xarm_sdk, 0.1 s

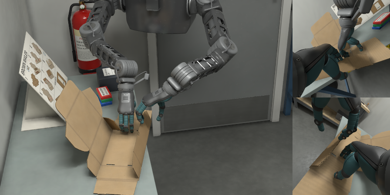R 684 72 841, -11 -3 -99, 97 23 -11, 62, tips 15 8 125, 22 85 125, 3 86 125, -13 85 121. L 707 165 898, 7 -12 -99, -42 90 -14, 48, tips 15 -16 124, 21 -78 125, 4 -81 125, -12 -83 122. Base. Camera 2157 675 1897, -81 -29 -51, -31 95 -5
right.set_servo_cartesian([684.1, 72.2, 841.5, -173.7, 0.2, 103.4])
right.set_gripper_position(551)
right.move_thumb(15.0, 8.2, 124.5)
right.move_index(21.8, 85.2, 125.3)
right.move_middle(3.2, 85.6, 125.2)
right.move_ring(-13.2, 85.3, 121.3)
left.set_servo_cartesian([707.0, 165.1, 898.0, -172.0, 0.4, -155.0])
left.set_gripper_position(427)
left.move_thumb(15.3, -16.3, 124.0)
left.move_index(20.7, -77.8, 125.0)
left.move_middle(4.2, -81.2, 125.0)
left.move_ring(-12.4, -83.1, 121.6)
base.move(0.0, 0.0, 0.0)

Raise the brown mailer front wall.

right.set_servo_cartesian([676.7, 70.3, 828.5, -171.8, 0.4, 103.6])
right.set_gripper_position(552)
right.move_thumb(15.1, 8.1, 124.5)
right.move_index(21.6, 81.1, 125.7)
right.move_middle(5.1, 88.5, 126.2)
right.move_ring(-12.2, 86.3, 121.3)
left.set_servo_cartesian([708.7, 159.8, 883.9, -179.4, 0.0, -159.0])
left.set_gripper_position(508)
left.move_thumb(15.3, -11.0, 124.1)
left.move_index(20.6, -84.8, 125.0)
left.move_middle(4.2, -82.1, 124.8)
left.move_ring(-12.5, -82.9, 121.6)
base.move(0.1, -0.1, 0.0)
